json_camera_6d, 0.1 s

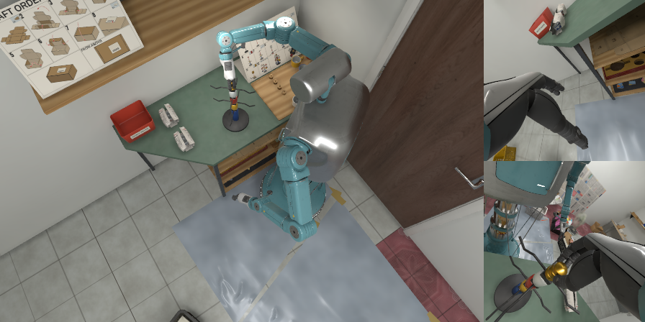R -50 -384 1673, 3 36 93, 7 93 -36, 24, tips 13 27 124, 25 66 126, 6 66 125. L 19 223 1827, 3 36 93, 89 42 -19, 96, tips 15 12 123, 21 -106 124, 4 -106 125. Base. Camera 2586, -3 -36 -93
{"right": {"position": [-0.050, -0.384, 1.673], "rotation": [0.997, -0.078, -0.007, 0.070, 0.931, -0.358], "gripper": 0.024, "thumb": [0.013, 0.027, 0.124], "index": [0.025, 0.066, 0.126], "middle": [0.006, 0.066, 0.125]}, "left": {"position": [0.019, 0.223, 1.827], "rotation": [0.459, -0.834, 0.306, 0.888, 0.417, -0.193], "gripper": 0.096, "thumb": [0.015, 0.012, 0.123], "index": [0.021, -0.106, 0.124], "middle": [0.004, -0.106, 0.125]}, "base": [0.000, 0.000, 0.000]}

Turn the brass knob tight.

{"right": {"position": [-0.050, -0.383, 1.673], "rotation": [0.999, 0.006, -0.034, -0.017, 0.932, -0.362], "gripper": 0.009, "thumb": [0.018, 0.043, 0.120], "index": [0.023, 0.058, 0.123], "middle": [0.006, 0.060, 0.122]}, "left": {"position": [0.019, 0.223, 1.828], "rotation": [0.459, -0.834, 0.306, 0.888, 0.417, -0.194], "gripper": 0.096, "thumb": [0.015, 0.012, 0.123], "index": [0.021, -0.106, 0.124], "middle": [0.004, -0.106, 0.125]}, "base": [0.000, 0.000, 0.000]}
